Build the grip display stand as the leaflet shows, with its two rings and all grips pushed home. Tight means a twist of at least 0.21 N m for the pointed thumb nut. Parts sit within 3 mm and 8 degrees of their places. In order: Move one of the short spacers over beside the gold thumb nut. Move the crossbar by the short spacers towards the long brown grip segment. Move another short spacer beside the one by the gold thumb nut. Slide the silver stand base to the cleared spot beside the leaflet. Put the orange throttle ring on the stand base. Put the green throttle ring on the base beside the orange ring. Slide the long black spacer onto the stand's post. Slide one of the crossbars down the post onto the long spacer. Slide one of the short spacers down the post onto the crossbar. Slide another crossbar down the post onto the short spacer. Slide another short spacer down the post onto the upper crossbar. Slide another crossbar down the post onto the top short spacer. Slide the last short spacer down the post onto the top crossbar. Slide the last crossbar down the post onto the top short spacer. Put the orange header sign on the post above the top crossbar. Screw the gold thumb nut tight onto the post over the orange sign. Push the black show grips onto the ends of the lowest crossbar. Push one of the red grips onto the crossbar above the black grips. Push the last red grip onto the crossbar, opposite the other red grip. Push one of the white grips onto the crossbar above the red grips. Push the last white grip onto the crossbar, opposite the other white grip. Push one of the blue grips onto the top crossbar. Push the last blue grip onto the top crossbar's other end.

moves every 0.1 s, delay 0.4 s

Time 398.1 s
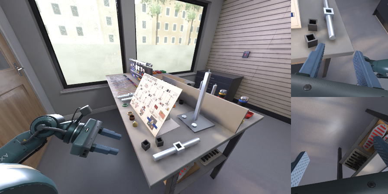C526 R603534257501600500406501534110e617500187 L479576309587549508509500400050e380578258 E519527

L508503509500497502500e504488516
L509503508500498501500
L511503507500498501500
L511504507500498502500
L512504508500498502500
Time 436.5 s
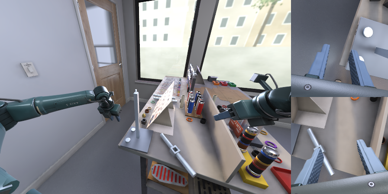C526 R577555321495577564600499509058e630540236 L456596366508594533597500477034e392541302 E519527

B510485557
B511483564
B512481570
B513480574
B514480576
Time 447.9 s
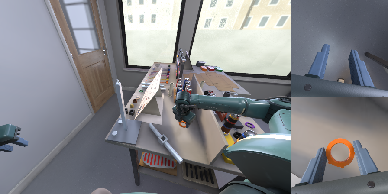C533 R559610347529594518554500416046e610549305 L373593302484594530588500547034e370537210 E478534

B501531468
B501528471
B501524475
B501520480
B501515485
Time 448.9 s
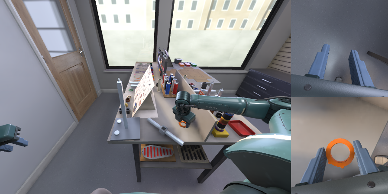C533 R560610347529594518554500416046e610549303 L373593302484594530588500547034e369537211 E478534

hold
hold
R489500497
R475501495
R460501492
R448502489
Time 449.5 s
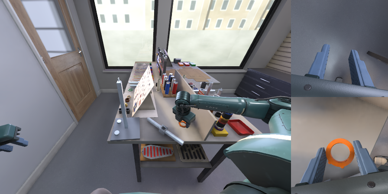C533 R559610347529594518554500416046e610549303 L373593302484594530588500547034e368537212 E478534

R442502488
R441502488
R441502487e448511524
R440502487e445501523
R441502488e442494520
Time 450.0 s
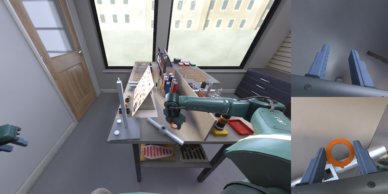C533 R543611344529594518554500416046e599555312 L373593302484594530588500547034e368537212 E478534

R441502488e442492515
R441502489
R440502491
R440503494500501501500
R440504499
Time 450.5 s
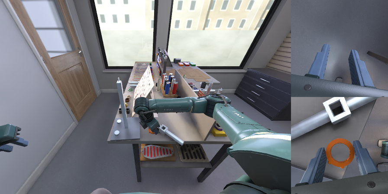C533 R510611338530594519554500416046e569558325 L373593302484594530588500547034e368537212 E478534

R443505508
R448505515
R461504516
R476503513
R489502508
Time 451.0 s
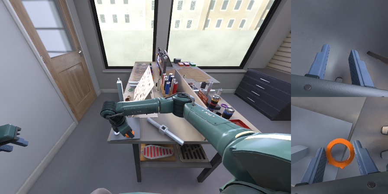C533 R477613334530594518553499415046e536559325 L373593302484594530588500547034e368537212 E478534

hold
R500500501
hold
R500501501
R501504501500499499500
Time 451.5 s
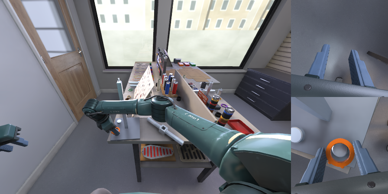C533 R459615340529594518553500415046e517558319 L373593302484594530588500547034e368537212 E478534

R503508501501498499500
R502511501
R501512500
R500511500
R500510501
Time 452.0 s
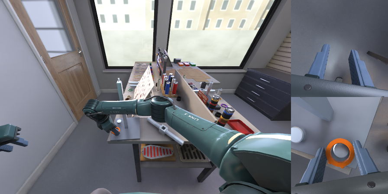C533 R459616341529594519554500416046e517558319 L373593302484594530588500547034e368537212 E478534

hold
hold
hold
R500501501500500500515
R500500501
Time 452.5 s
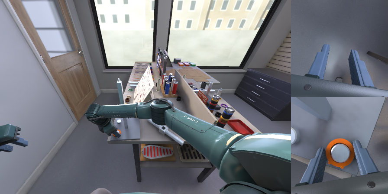C533 R460622341529594519555500416046e517561318 L373593302484594530588500547034e368537212 E478534

hold
R500499500
R497490498
R497480495
R511475492
R530475491
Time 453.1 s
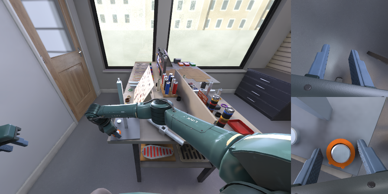C533 R460621341529594519555500416061e517561318 L373593302484594530588500547034e368537212 E478534

R545478491e546485521
R553481491e551473521
R557483490499500499500e553475516
R558483489e553475510
R558483491e553477505
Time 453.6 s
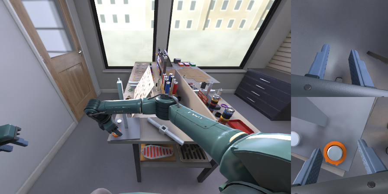C533 R465612338529594520555501417061e524557322 L373593302484594530588500547034e368537212 E478534

R557483493e554482500
R556482498
R556480505
R554479514
R550478522
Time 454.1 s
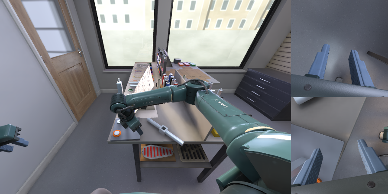C533 R495602333529594520555501417061e553544330 L373593302484594530588500547034e368537212 E478534

R545478530
R540478536
R536478542
R533479544
R530480544e510492493
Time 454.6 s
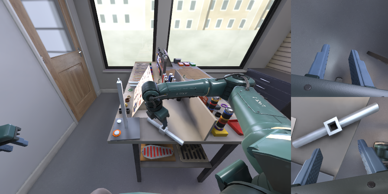C533 R524591337529594520555500417061e583538323 L373593302484594530588500547034e368537212 E478534

R527482541e505492496
R521486532e502494498
R514491521501500499500
R507495510
hold
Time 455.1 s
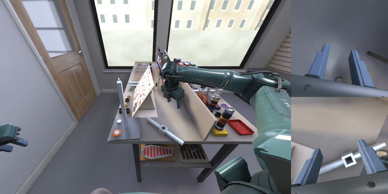C533 R544579359529594518555499417061e595534316 L373593302484594530588500547034e368537212 E478534

hold
hold
B499499501
B497498503
B493496506
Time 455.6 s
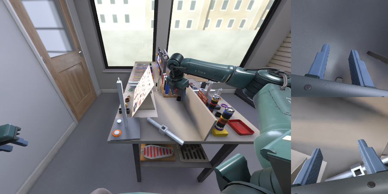C533 R551574368530594519555499417061e596532316 L373592302484594530588500547034e368537212 E478534

R500500500 B489493510
B485491513
B482489516
B479487520
B475485523
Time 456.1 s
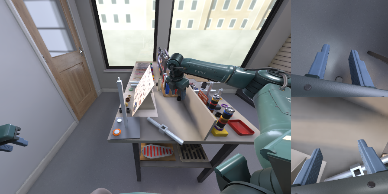C533 R551574368530594519555499416061e596532315 L373593302484594530588500547034e368537212 E478534

B472482526
B469480529
B466478531
B462477534
B460475537
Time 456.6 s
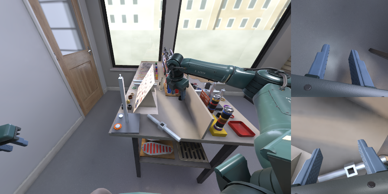C533 R551574368530594519555499416061e595532316 L373593302484594530588500547034e367537214 E478534

B457473540
B455471542
B452469544
B450467546
B448466548
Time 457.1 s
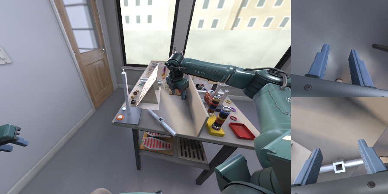C533 R551574369530594519555499416061e595532316 L373592302484594530588499547034e366537215 E478534

B446465550
B444463552
B443462554
B442461555
B441461555
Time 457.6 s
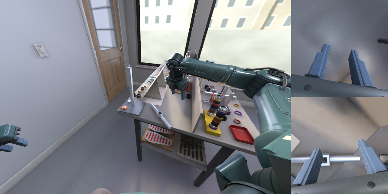C533 R551574369530594519555499416061e595532316 L373592302484594530588500547034e365537216 E478534

B439460556
B439460557
B438459558
B438459558
B438458558
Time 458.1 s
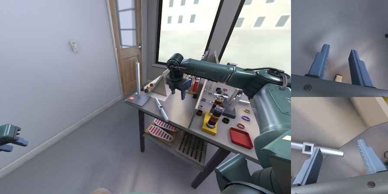C533 R551574369530594519555499416061e595532316 L373592302484594530588499547034e365537217 E478534

B438459558
B438459558
B439459557
B440460556
B440460556
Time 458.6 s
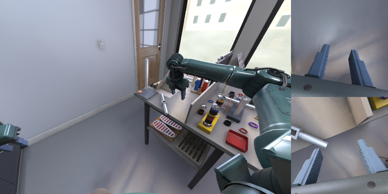C533 R551574369530594519555499416061e595532316 L373592302484594530588499547034e365537217 E478534

B441461555
B443462554
B444464552
B445465551
B447466549
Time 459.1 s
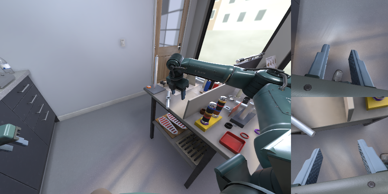C533 R551574369530594519555499416061e595532316 L373592302484594530588499547034e365537217 E478534

B450467547
B452468544
B454470542
B456472540
B459474539
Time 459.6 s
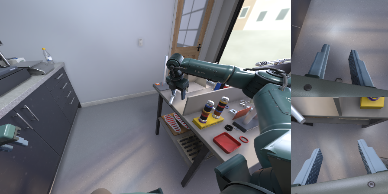C533 R551574369530594519555499416061e595532316 L373592302484594530588499547034e365537216 E478534

B462476536
B465478533
B467479530
B470481527
B474484523
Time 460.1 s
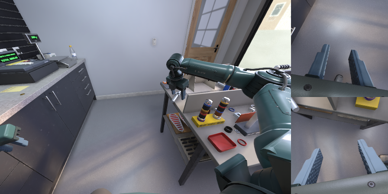C533 R551574369530594519555499416061e595532316 L373592302484594530588500547034e366537215 E478534

B478487520
B481489517
B484490515
B488492511
B492495508
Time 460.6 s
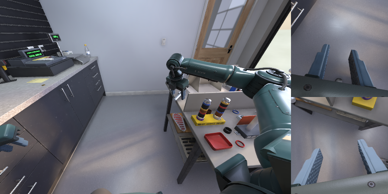C533 R551574369530594519555499416061e595532316 L373592302484594530588500547034e367537213 E478534

B495497504
hold
hold
hold
hold
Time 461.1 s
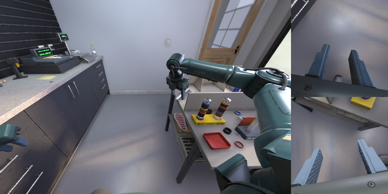C533 R551574369530594519555499417061e596532316 L373592302484594530588500547034e368537212 E478534

hold
hold
B500498496
B501494488
B501488479
B501482469
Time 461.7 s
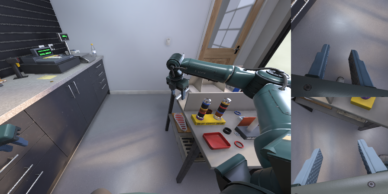C533 R551574369530594519555499417061e596532316 L373592302484594530588500547034e368537212 E478534

B501478461
B501474453
B501471447
B501468442
B501466438
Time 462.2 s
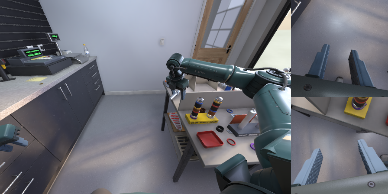C533 R551574369530593519555499416061e596532316 L374593302484594530588499547034e368537212 E478534

B501464436
B501463434
B501464435
B501466437
B501468442
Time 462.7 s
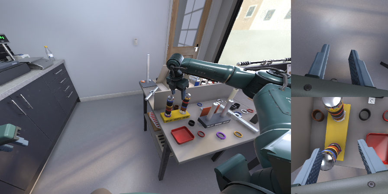C533 R551574369530594519555499417061e596532315 L373592302484594530588500547034e368537212 E478534

B501470446
B501474452
B501478459
B501482468
B501487477
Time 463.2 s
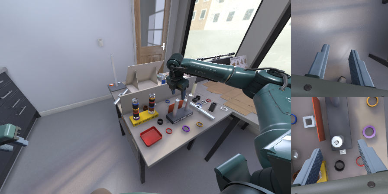C533 R551574369530594519555500417061e596532315 L373592302484594530588500547034e368537212 E478534

B501493487
hold
hold
hold
hold
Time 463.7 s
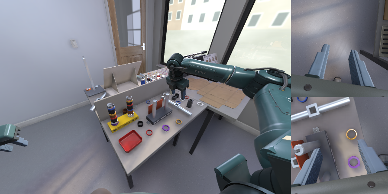C533 R551575368530594519555500417061e595532315 L373592302484594530588500547034e368537211 E478534

hold
hold
R507504507501497498489
R516510515503494496500
R525517525506491493500
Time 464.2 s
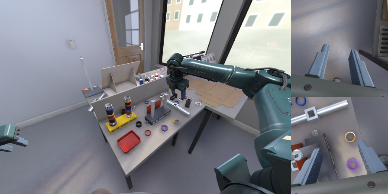C533 R551574369530594519555499417061e596532316 L373592302484594530588500547034e368537212 E478534

R532521533508488491500
R536523537509486491500
R538524538510485491500
R537524539511484491500
R536524538511485492500
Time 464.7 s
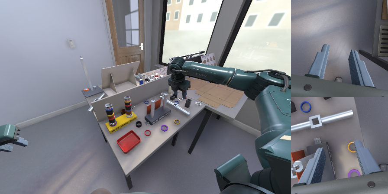C533 R557578375534591526562500421050e598533314 L373592302484594530588500547034e368537212 E478534

R535523537511486493500
R532521534511486494500e507506494
R524516526509489495500
R515510517506493497500
R507505508
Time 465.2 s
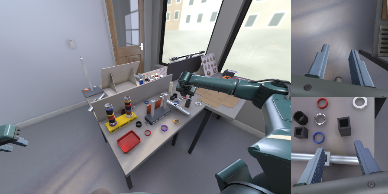C533 R577591396538578551580500440050e603539310 L373592302484594530588500547034e368537212 E478534

R502501502501499500500
hold
hold
R502504501500506500500
R504510501500513500500
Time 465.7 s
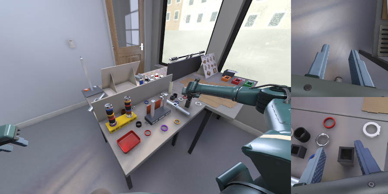C533 R589599408534567566589500454050e605542308 L373592302484594530588500547034e368537211 E478534

R505518502500518500500
R506524501500520500500
R504526500500513500500
R502523500
R501518499
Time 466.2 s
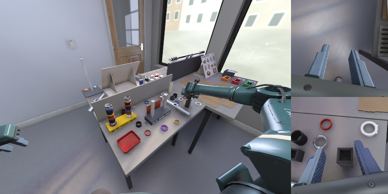C533 R590601408540567563584500446050e603543311 L373592302484594530588500547034e368537212 E478534

R499513499500500500460
R500507500500500500460
R500502500500500500460
R500500500500500500463
hold
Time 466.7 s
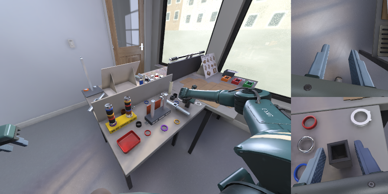C533 R591613408551567554573500431050e595548316 L373592302484594530588500547034e368537212 E478534

hold
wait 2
R500489500
R498476500500499500500
R490466496500493500500e514483493
R478462490500485500500
